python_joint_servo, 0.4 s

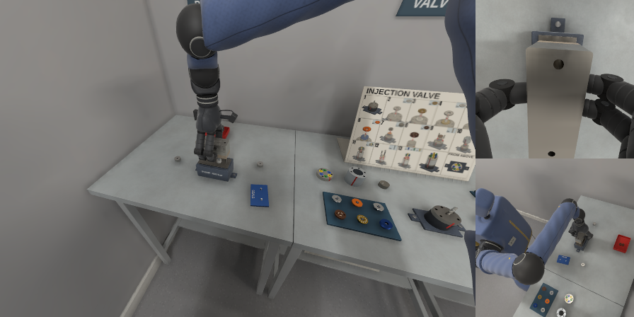R joints 127 10 -109 112 -65 29 24, 614 113 103, 1 0 -100, -98 21 -1, 37, tips 0 -30 159, 15 30 160, -15 30 160. Torso joints 504. Base. Head 3 40. Camera 141 2 479, 76 4 -65, 5 -100 0
arm.servo_j([2.224, 0.175, -1.902, 1.951, -1.135, 0.508, 0.420])
arm.gripper.move(0.037)
arm.move_thumb(0.000, -0.030, 0.159)
arm.move_index(0.015, 0.030, 0.160)
arm.move_middle(-0.015, 0.030, 0.160)
torso.move(0.504)
base.move(0.000, 0.000, 0.000)
head.move(0.053, 0.701)

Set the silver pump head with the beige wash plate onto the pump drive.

arm.servo_j([2.219, 0.172, -1.911, 1.955, -1.124, 0.497, 0.424])
arm.gripper.move(0.023)
arm.move_thumb(0.000, -0.010, 0.148)
arm.move_index(0.015, 0.013, 0.153)
arm.move_middle(-0.015, 0.013, 0.152)
base.move(0.000, 0.000, -0.001)
head.move(0.055, 0.701)
